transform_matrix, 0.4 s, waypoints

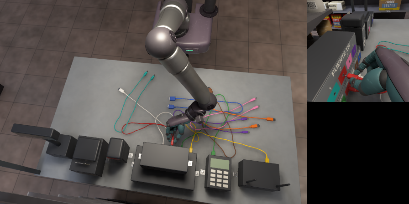R 571 66 915, 67 -5 -74, -1 -100 6, 0, tips 18 36 124, 16 57 125, 7 45 62, -11 44 55, -23 42 51. Base. Camera 834 95 1950, -38 -13 -91, -17 98 -7
matrix: 0.740 -0.012 0.672 0.571 0.030 -0.998 -0.050 0.066 0.672 0.057 -0.739 0.915; gripper: 0.000; thumb: 0.018 0.036 0.124; index: 0.016 0.057 0.125; middle: 0.007 0.045 0.062; ring: -0.011 0.044 0.055; little: -0.023 0.042 0.051
base: 0.000 0.000 0.000

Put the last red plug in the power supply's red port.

matrix: 0.740 -0.011 0.672 0.579 0.030 -0.998 -0.049 0.067 0.672 0.056 -0.739 0.915; thumb: 0.018 0.050 0.119; index: 0.018 0.042 0.119; ring: -0.010 0.043 0.056; little: -0.022 0.042 0.051
